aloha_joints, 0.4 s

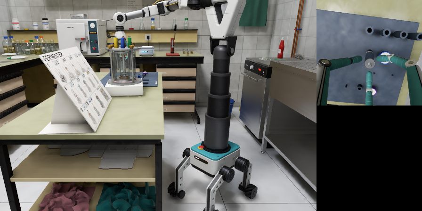R joints 101 103 -112 83 -91 78 -46, 303 -673 947, 0 0 -100, -89 -45 0, 40, tips 0 -26 200, 23 13 200, -23 13 200. Torso joints 452. Base. Camera 1223 870 1157, -61 -74 -30, -77 64 0
[1.761, 1.806, -1.959, 1.456, -1.595, 1.359, -0.806, 0.23, 0.000, -0.026, 0.200, 0.023, 0.013, 0.200, -0.023, 0.013, 0.200, 0.452, 0.000, 0.000, 0.000]

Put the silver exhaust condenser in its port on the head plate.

[1.739, 1.794, -1.999, 1.441, -1.577, 1.297, -0.810, 0.23, 0.000, -0.026, 0.200, 0.023, 0.013, 0.200, -0.023, 0.013, 0.200, 0.452, 0.000, 0.000, 0.000]
